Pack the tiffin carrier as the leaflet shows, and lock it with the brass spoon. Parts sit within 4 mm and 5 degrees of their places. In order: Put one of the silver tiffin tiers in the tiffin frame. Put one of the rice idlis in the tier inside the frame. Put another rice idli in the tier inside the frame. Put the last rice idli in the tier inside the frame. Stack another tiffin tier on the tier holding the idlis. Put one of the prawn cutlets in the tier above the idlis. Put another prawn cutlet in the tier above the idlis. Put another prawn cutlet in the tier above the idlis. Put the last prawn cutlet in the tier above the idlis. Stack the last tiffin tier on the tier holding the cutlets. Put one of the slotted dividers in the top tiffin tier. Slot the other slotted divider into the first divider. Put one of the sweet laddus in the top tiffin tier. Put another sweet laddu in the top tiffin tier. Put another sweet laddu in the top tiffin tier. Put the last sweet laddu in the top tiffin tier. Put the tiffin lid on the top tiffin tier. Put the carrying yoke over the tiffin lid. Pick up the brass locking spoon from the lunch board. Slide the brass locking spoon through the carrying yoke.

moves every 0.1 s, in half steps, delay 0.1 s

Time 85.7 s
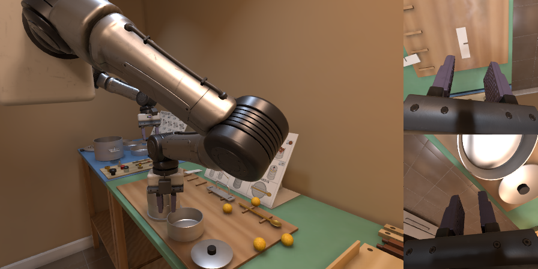C512 R472591408500600500600500509024e516523342 L441561516509595470404500471046e365488555

L499500510500498500500
R503500499500500500500
hold
R499502504
R499510523
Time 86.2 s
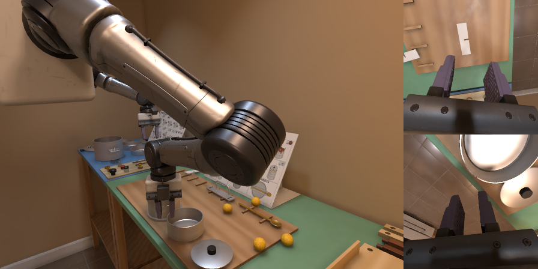C512 R472592408500600500600500510024e515524342 L441561517509595470404500470046e364488555

R496524545
R494536559
R492542558
R495544541e490522543
R498546518
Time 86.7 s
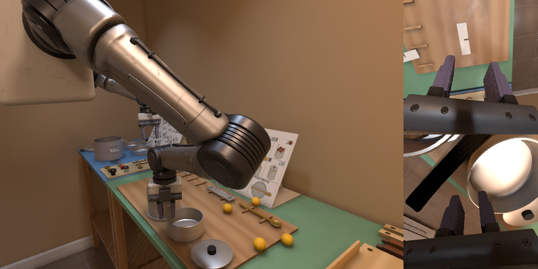C512 R471603421500600500600500510024e513531355 L441561517509595470404500470046e364488555

R500542506
R500536500
R500520500
hold
R500500500
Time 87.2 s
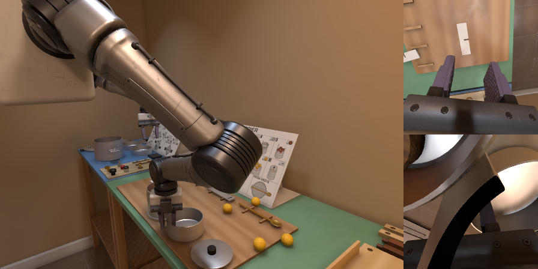C512 R471609422500600500600500510024e510534356 L441561517509595470404500470046e364488555

R500500500500500500476
hold
hold
hold
hold
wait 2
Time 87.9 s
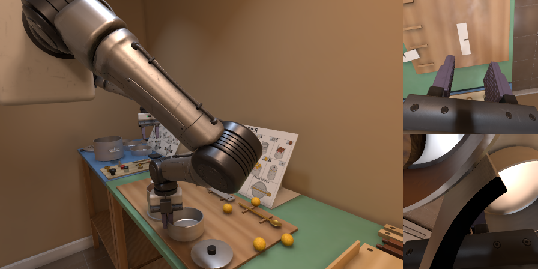C512 R471609422500600500600500510006e510534356 L441561517509595470404500470046e364488555

hold
R500468500
R500432500
R503402499
R502384501e534460498
R500376500e536456505
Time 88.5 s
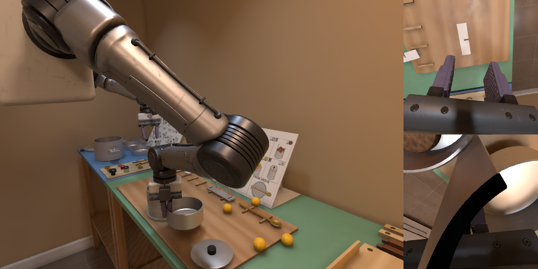C512 R471593421500600500600500510006e516527355 L441561517509595470404500470046e364488555

R501374503e532458510
R499374502e531458516
R496380507500496500500e530460532
R480410538500478500500
R461446569500460500500
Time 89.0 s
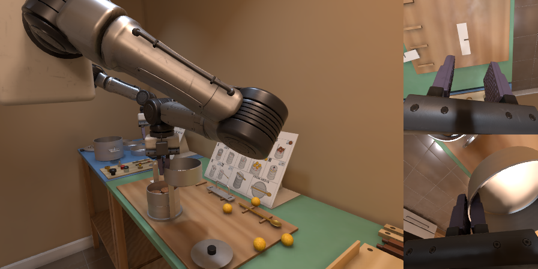C512 R470560423500600500599500513006e523517364 L441561517509595470404500470046e364488555

R449488593500450500500
R446518596500446500500
R456526578500456500500
R470520555502468501500
R485510529502484501500
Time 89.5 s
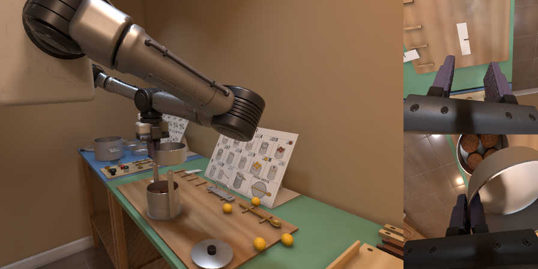C512 R458560445500600500585500553006e518519392 L441561517509595470404500470046e364488555

R495504509
hold
R501500498500500500500
R498502499
R493520496
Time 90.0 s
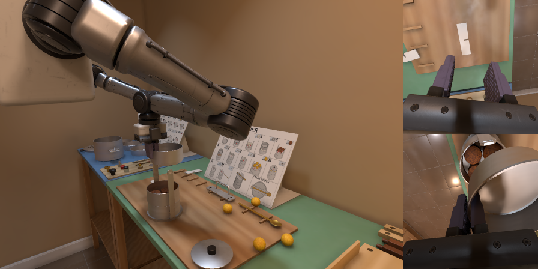C512 R456561447500600500582500557006e518519393 L441561517509595470404500470046e364488555

R488544492
R481568486
R480580485501500498500
R487574489
R493560496
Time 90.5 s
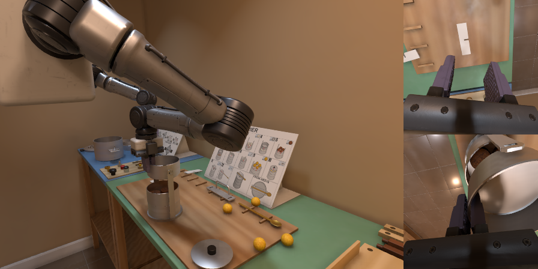C512 R452577444500600500582500557006e513528389 L441561517509595470404500470046e364488555

R499542497
R500526500
R502512501
hold
hold
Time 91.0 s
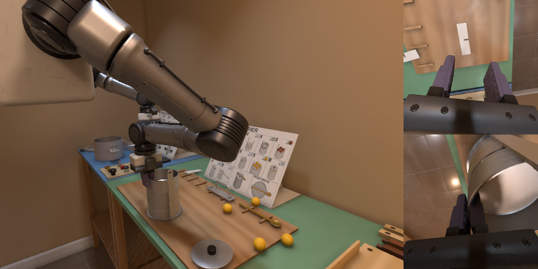C512 R452585444500600500582500557006e511530388 L441561517509595470404500470046e364488555

R500500500500500500514
hold
hold
hold
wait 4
R500476500e510486507
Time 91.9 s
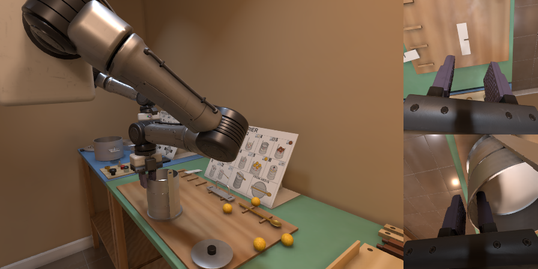C512 R452585444500600500582500557020e511530388 L441561517509595470404500470046e364488555

R500452500
R502446501
R500456500
R500474500
hold
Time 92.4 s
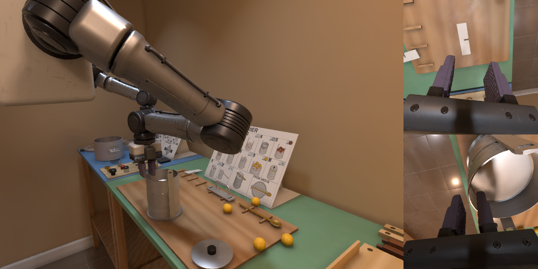C512 R452574444500600500582500557020e514526390 L441561517509595470404500470046e364488555

hold
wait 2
R498498499
Re501504503 L500498500e497504501
Re503508503 Le497508501
Re505512506 Le496512501
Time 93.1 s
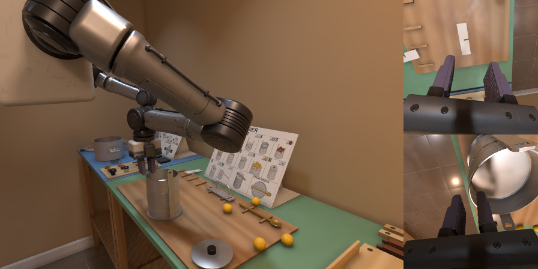C512 R452574444500600500582500557020e514527391 L441561517509595470404500470046e364489555

Re506514506 Le496514501
Re506518506 Le496516501
Re506520508 L500498500e493518502
Re506520508 Le493520502
R502498501e507522511 Le494522500
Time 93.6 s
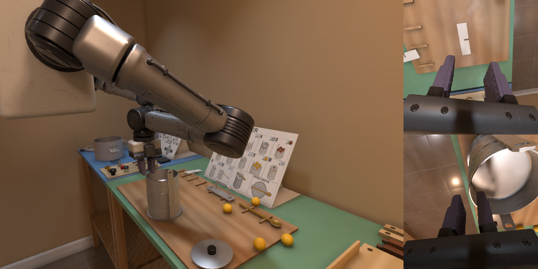C512 R452574444500600500582500557020e516532393 L441561517509595470404500470046e362494555

Re507524511 Le493524502
R500500500e506526513 Le494528500
Re506524514 Le494526500
Re506524514 Le496526501
Re506524514 Le496528501
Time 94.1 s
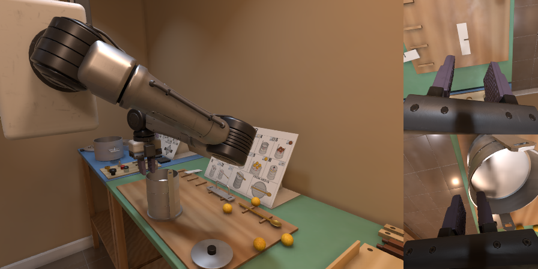C512 R452573444500600500582500557020e518538396 L441561517510595470404500470046e360501555

Re506524514 Le496528501
Re504524514 Le496528501
Re504522514 Le497526501
Re504520514 Le497526501
Re504520514 Le497526501
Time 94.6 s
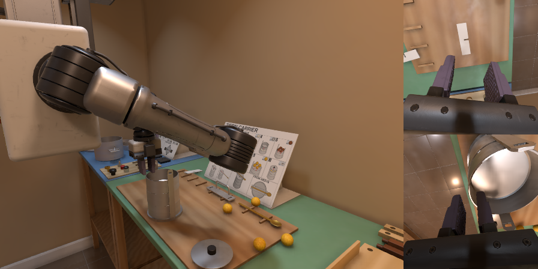C512 R452573444500600500582500557020e519544400 L441561517509595470404500471046e359508555

Re504520514 Le497526501
Re503520516 Le500526500
R500502500e503520516 L500502500e500528500
Re504516514 Le500524500
Re503512511 Le500518500
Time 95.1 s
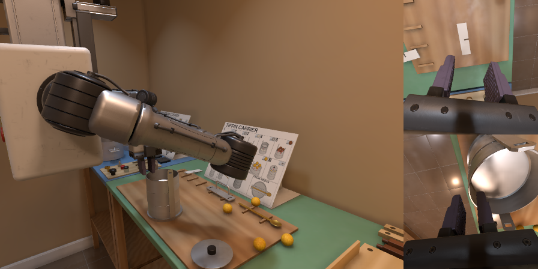C512 R452574444500600500582500557020e520550404 L441561517509595470404500470046e359515556

Re501510509 Le500514500
hold
Re499506504 Le500508500
R500502500 L500502500
hold
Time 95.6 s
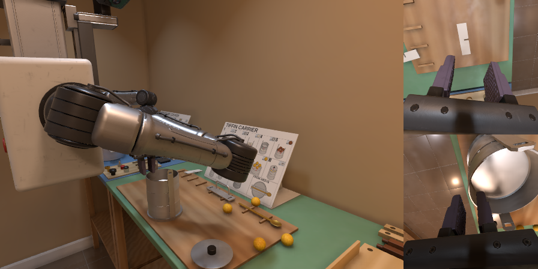C512 R452574444500600500582500557020e520551405 L441561517509595470404500470046e359518556

hold
hold
R503470499e515454511 L520516517503512499494
R511440493501498503500e531402508 L543532535507526498500
R549438478503494505500e561378448 L565544552511536497500
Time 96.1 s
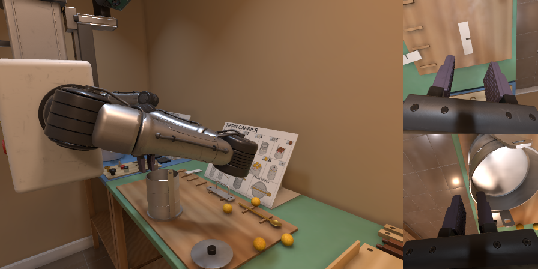C512 R453567443500600501582500558020e524541407 L445564521507596472402501480041e364519556

R581456457506488508500e568412379 L575552560511542497500
R600478442509486511500e553466332 L581558563511546497500
R605494439511486512500e536496308 L582560566511550497500
R607500440511486512500 L581560568511550499500
R610500438510484509500 L581558568510548501500
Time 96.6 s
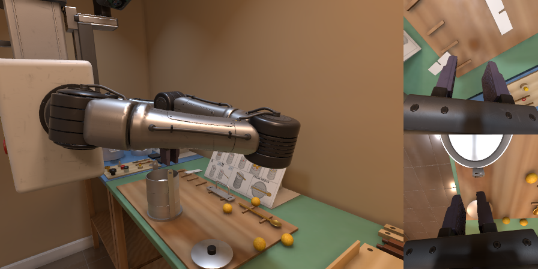C512 R479561429489599508574502567020e535530363 L467579538498598480403503523040e387525556

R610502438510484509500 L581558568510548501500
R609502440512486510500e462498349 L581558568508548501500
R607502440512486510500 L579556567508548502500e602518463
R602500442512486508500 L576554564508546502500e607518454
R582500455511488506500 L561542551506536502500
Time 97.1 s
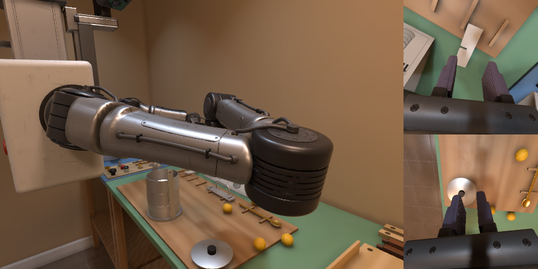C512 R508561413478596517564501577020e525528324 L489595556489599489422499563040e415531547

R556500470507492504500 L541530536504526501500
R528502486 L521516521502514501500
R509500497500498500500
R500500500
hold
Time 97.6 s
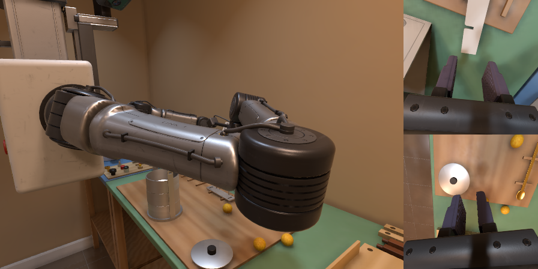C512 R516561408475595519561500579020e522527319 L494599560487599491431497572040e424534541

hold
hold
L495524494
L491550489
L488568486501500498500
L489566488
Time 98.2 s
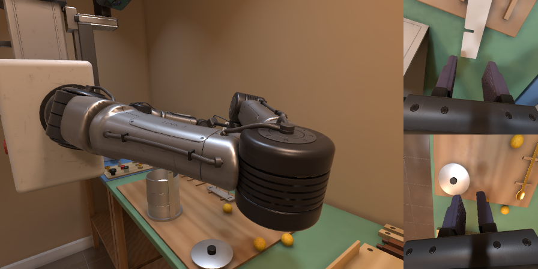C512 R516561408475595518561500579020e522527319 L493606559487599491431497572040e423539541

L490556493
L495540496
L499522497
hold
hold
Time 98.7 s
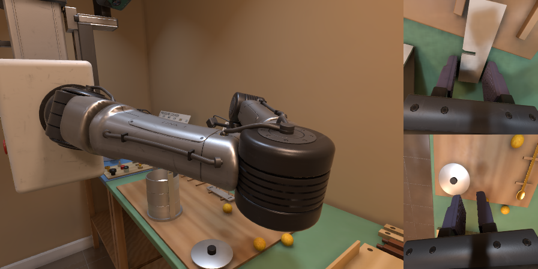C512 R516561408475595518561500579020e522527319 L491617557488599492431498572040e423544539

L500500500500500500492
hold
hold
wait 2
L500500500500500500492
hold
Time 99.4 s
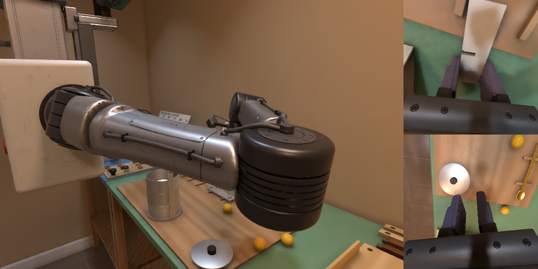C512 R516561408475595518561500579020e522527319 L491617557488599492431498572031e423544539

L500500500500500500492
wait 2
R487500527509488499500 L501470492499500497500e487478515
R472500556517474499500 L498442479495500494500e472464529
R458498585526462498500 L497428449485502487500e451466537
R451498602533454496500 L496432415478504478500
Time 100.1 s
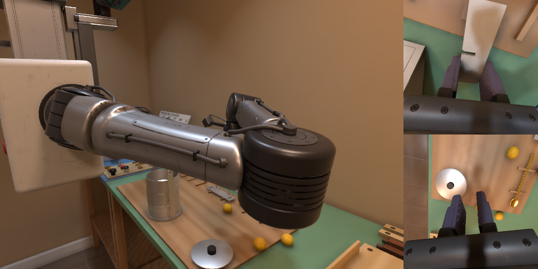C512 R511561419473593525546490588020e526530327 L491607552493599487431505572031e417538544

R445498606536452493500 L493434395473504473500
R447498607537452491500 L494432393472504470500
R446498609539452489500 L496430394472506470500
R446498609540454487500 L495430391474506471500e455496515
R446498609540456486500 L495430391474504471500e458498512
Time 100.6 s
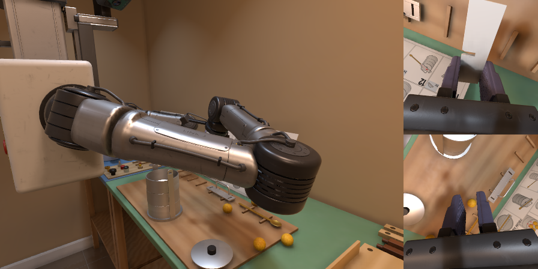C512 R497560446466585540506459591020e532540352 L490590526515593466439536571031e401536551

R446498609541458484500 L496428394474504471500e466502508
R448498605541460482500 L495428396474504471500e471506505
R452498598538462481500 L496434400476504471500e480504504
R462498578530470484500 L496448419480504477500e487508502
R474498555522482490500 L498462447485502483500e492508499
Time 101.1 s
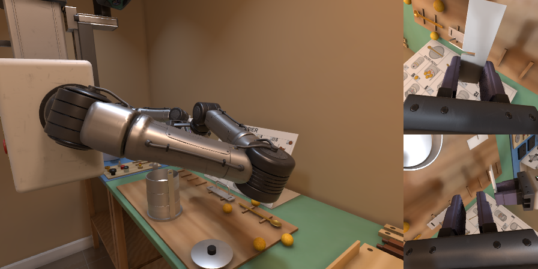C512 R483560474460574555466433566020e530548376 L488572498536576446455565562031e395537553

R487500527513492494500 L499480470
L499494489497500497500
R502500501500500500500
hold
hold
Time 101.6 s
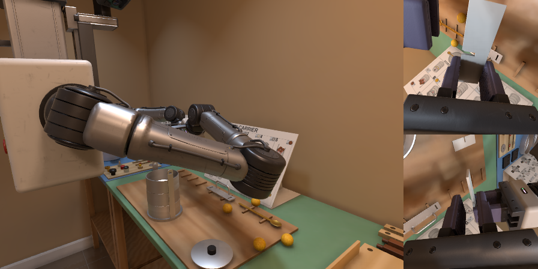C512 R481560479460571558460429558020e529549379 L488568493541571442460571558031e394537553

R491518514500498500500
R483534528
R477538533500496500500
R481532527
R491520516
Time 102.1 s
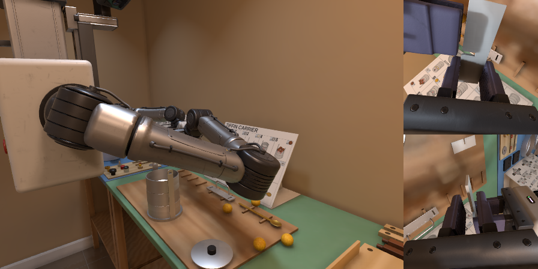C512 R477566485458571557458429557020e526553385 L488568493540571442459571558031e394537553

hold
hold
R501500498500500500492
hold
hold
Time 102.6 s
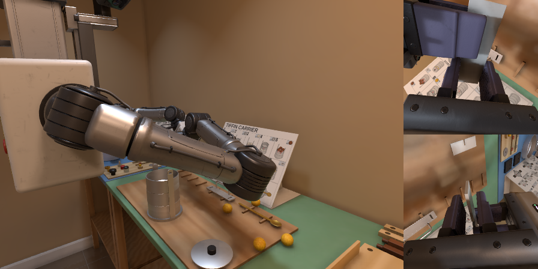C512 R477568486458571557458429557020e526553386 L488568493540571442459571558031e394537553

hold
R500500500500500500495
hold
R500500500500500500497
hold
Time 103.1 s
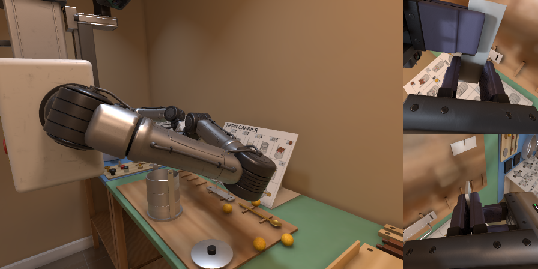C512 R477568486458571557458429557004e526553386 L488568493541571442460571558031e394537553

hold
hold
L500500500500500500511
hold
hold
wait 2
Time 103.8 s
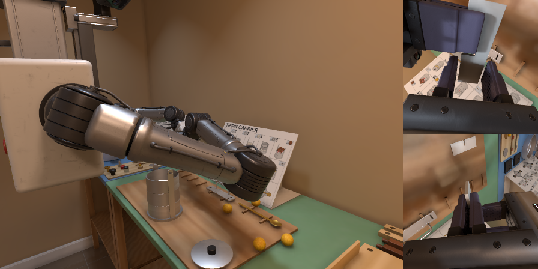C512 R477568486458571557458429557003e526553386 L488568493541571443460571558042e394537553

hold
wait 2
L484478518499498502500
L465460537499492510500
L439466546497476529500
R498500499497502501500 L422484542493458548500
